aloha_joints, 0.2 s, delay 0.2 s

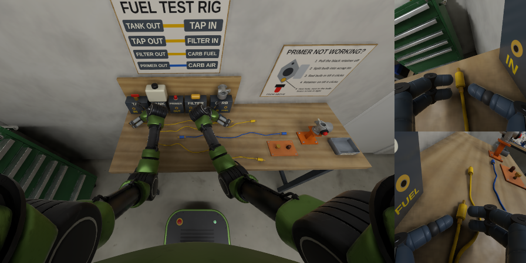R joints -23 25 77 -44 -78 156, 641 -178 871, 2 -85 -53, -89 -26 38, 21, tips 0 -19 129, 12 19 131, -12 19 131. L joints -3 20 85 -38 -72 144, 628 375 872, -9 85 -52, 91 -14 -39, 21, tips 0 20 129, 12 -19 131, -12 -19 131. Torso joints 565. Base. Head 0 56. Camera 105 1 1558, 56 0 -83, 0 -100 0
[-0.051, 0.342, 1.488, -0.659, -1.262, 2.517, 0.17, 0.000, 0.020, 0.129, 0.012, -0.019, 0.131, -0.012, -0.019, 0.131, -0.410, 0.437, 1.343, -0.764, -1.364, 2.727, 0.17, 0.000, -0.019, 0.129, 0.012, 0.019, 0.131, -0.012, 0.019, 0.131, 0.565, 0.000, 0.000, 0.000, 0.002, 0.978]

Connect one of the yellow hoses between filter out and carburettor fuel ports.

[-0.048, 0.342, 1.481, -0.658, -1.256, 2.517, 0.08, 0.000, 0.014, 0.129, 0.012, -0.012, 0.131, -0.012, -0.012, 0.131, -0.408, 0.436, 1.339, -0.760, -1.365, 2.725, 0.08, 0.000, -0.014, 0.130, 0.012, 0.012, 0.131, -0.012, 0.012, 0.131, 0.564, 0.000, 0.000, 0.000, 0.002, 0.978]
